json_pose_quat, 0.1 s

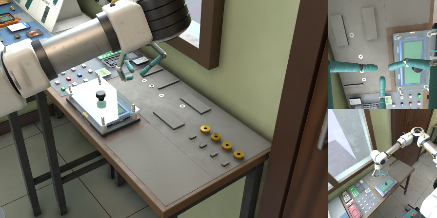R 539 63 77, 0 0 -100, -86 51 0, 27, tips 0 -19 168, 18 11 168, -17 10 168. Base. Camera 42 -926 782, 42 69 -59, 86 -51 1
{"arm": {"position": [0.539, 0.063, 0.077], "rotation": [0.000, -0.497, 0.868, 0.001], "gripper": 0.027, "thumb": [0.000, -0.019, 0.168], "index": [0.018, 0.011, 0.168], "middle": [-0.017, 0.010, 0.168]}, "base": [0.000, 0.000, 0.000]}

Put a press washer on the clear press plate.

{"arm": {"position": [0.548, 0.062, 0.069], "rotation": [0.000, -0.516, 0.856, 0.002], "gripper": 0.024, "thumb": [0.000, -0.017, 0.166], "index": [0.016, 0.009, 0.166], "middle": [-0.014, 0.008, 0.166]}}
